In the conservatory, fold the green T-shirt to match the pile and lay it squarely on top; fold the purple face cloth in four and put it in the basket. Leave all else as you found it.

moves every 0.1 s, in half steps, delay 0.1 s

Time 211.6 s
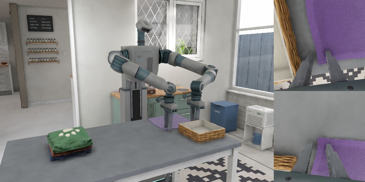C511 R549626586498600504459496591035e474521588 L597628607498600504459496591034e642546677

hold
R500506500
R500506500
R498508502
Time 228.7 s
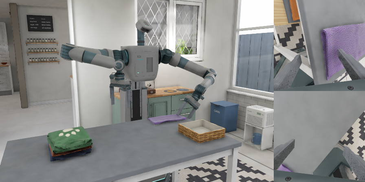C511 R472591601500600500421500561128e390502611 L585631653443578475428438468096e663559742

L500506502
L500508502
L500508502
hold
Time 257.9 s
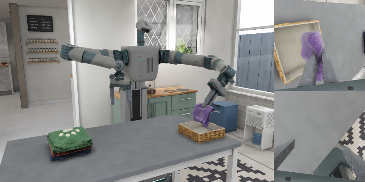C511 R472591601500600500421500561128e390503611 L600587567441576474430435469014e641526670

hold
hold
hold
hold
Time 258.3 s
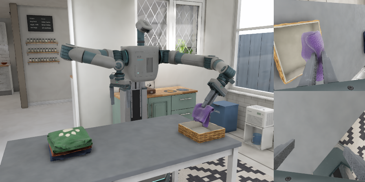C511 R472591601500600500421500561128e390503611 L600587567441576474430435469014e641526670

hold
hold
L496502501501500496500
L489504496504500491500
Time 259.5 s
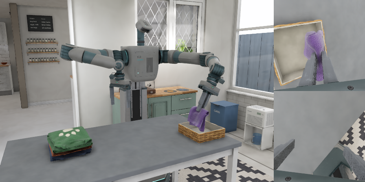C511 R472591601500600500421500561128e390503611 L591592563461590483417457463013e629520659

L471534490508500480500e434492457
L476532491506500482500
L482528494505500485500
L487524497504500489500
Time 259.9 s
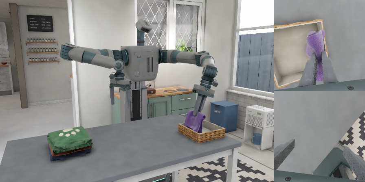C511 R472591601500600500421500561128e390502611 L586597560471595487413469462013e619519653

L494516499
hold
hold
hold
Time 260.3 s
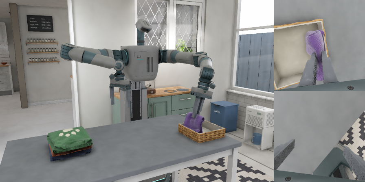C511 R472591601500600500421500561128e390502611 L585600559475596489412472461013e615519650

hold
hold
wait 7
L501506506502498500500
L506512507502498498500
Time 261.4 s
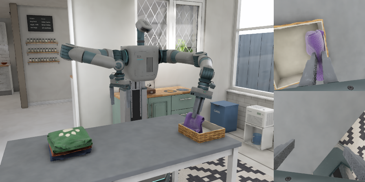C511 R472591601500600500421500561128e390502611 L585600560475596489412472461013e615520650

L508520509
L514524509502500498500
L521524512
L526522515500500500500
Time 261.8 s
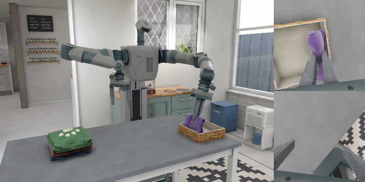C511 R472591601500600500421500561128e390502611 L586603560476596489412473461013e615521651

L530518518498500502500
L535514519
L537514519497498507500
L534514517496498509500
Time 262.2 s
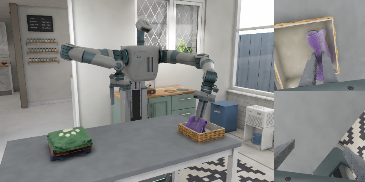C511 R472591601500600500421500561128e390502611 L591606563475596489412472461013e619523653

L532518518494500511500
L530520516494500511500
L530522516495500513500e524520517
L528522515495500513500
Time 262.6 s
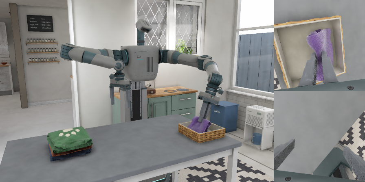C511 R472591601500600500421500561128e390502611 L597609565469594486414466461013e625526657

L528526515493500516500
L525528513493500516500
L523530513491500516500
L521532512491500516500
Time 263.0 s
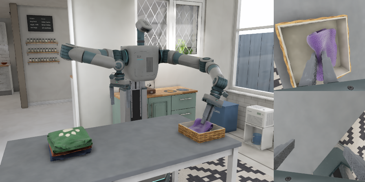C511 R472591601500600500421500561128e390502611 L601613567461591483417458463013e629530661

L514532509491500516500
L510534508493498516500
L503534505495498513500
L499534504494500511500
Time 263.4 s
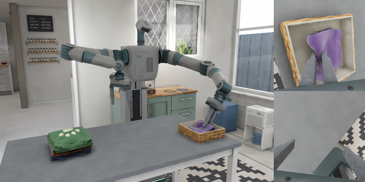C511 R472591601500600500421500561128e390502611 L603618568453586479422449464013e632537664

L498528502496500509500
L498522500
L498514502
hold
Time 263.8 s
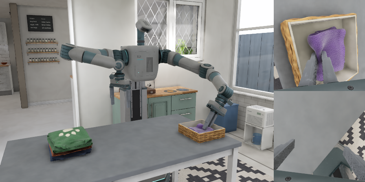C511 R472591601500600500421500561128e390502611 L603622568449583478424444466013e631542665

hold
L498506502500500500500
hold
L498504502500500500510
L497500503500500500509
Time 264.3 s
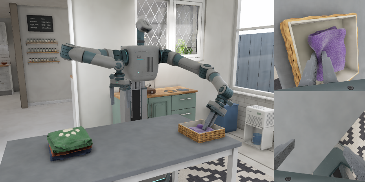C511 R472591601500600500421500561128e390502611 L603623568449583477425444466013e631543665

L494496501500500500513
L491490498
L489490498500500500509
L489488498
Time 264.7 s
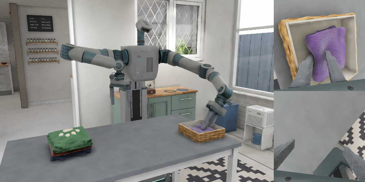C511 R472591601500600500421500561128e390502611 L602622567449583477425444466040e631543665

L494488501
L503484503
L509480506
L514476507
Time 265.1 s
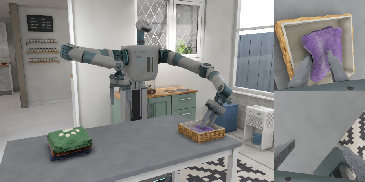C511 R472591601500600500421500561128e390502611 L601620567449583477424444466040e631542665

L514474509
L517472511e513476501
L519470512
L521468512
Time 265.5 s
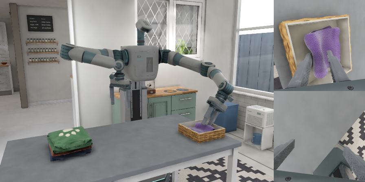C511 R472591601500600500421500561128e390502611 L604615568449583477425444466040e634539666

L521464514
L523456513
L525448513
L523438513
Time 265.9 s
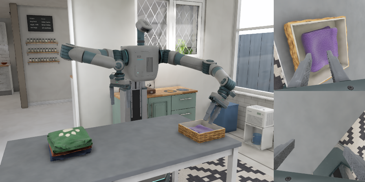C511 R472591601500600500421500561128e390502611 L607609570449583477425444466040e637535668

L523426513
L519416512e518444506
L515412511
L510420508
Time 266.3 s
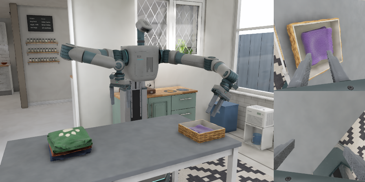C511 R472591601500600500421500561128e390502611 L611597571449583477424444466040e641529671

L507436505
L503462503
hold
hold
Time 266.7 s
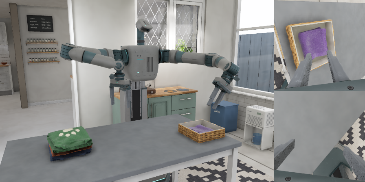C511 R472591601500600500421500561128e390502611 L612587572449583477424444466040e643522672

hold
L496498517502500498540
L491494533503500493540
L485490556504500491540
Re504496499 L481486574505500487540e538456545
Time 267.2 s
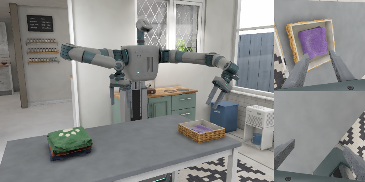C511 R472591601500600500421500561128e390502611 L611586573450584478424445465069e645521674

L476484591507502484540e542446554
L472482600508502482520e538440553
L470480607508502482500e536444556
Re502500498 L468480609508500482500e529442551
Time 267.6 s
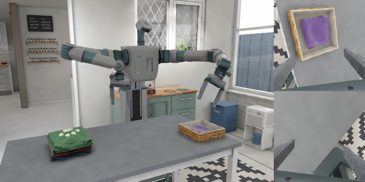C511 R472591601500600500421500561128e390502611 L608583586457588481419453464128e652513683

L470480611510500481500e525444548
L470482609510500481500e517444539
L473482604510502481500e514452536
L473482594509502484500e508452529
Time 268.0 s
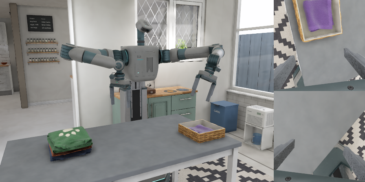C511 R472591601500600500421500561128e390502611 L603580604468593485415464462128e657504692

L480486578507502486500
L484490559506500491500
L491496537
L496498519
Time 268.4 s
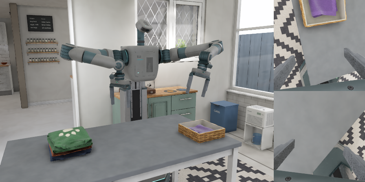C511 R472591601500600500421500561128e390502611 L599577617476596489412473461128e659497696

hold
hold
hold
hold
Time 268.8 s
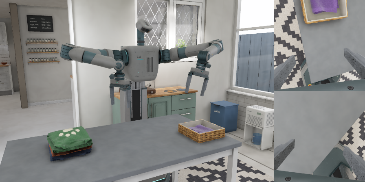C511 R472591601500600500421500561128e390502611 L598577619476597490412474460128e659497697

hold
hold
hold
hold
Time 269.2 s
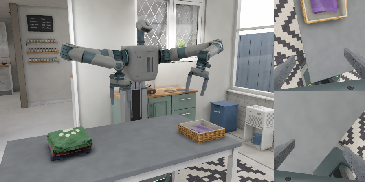C511 R472591601500600500421500561128e390502611 L598577619476597490412474460128e659497697

hold
hold
hold
hold
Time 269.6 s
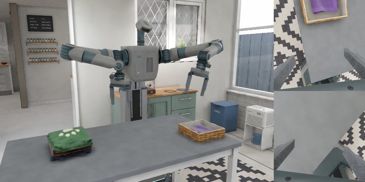C511 R472591601500600500421500561128e390502611 L598577619476597490412474460128e659497697

done
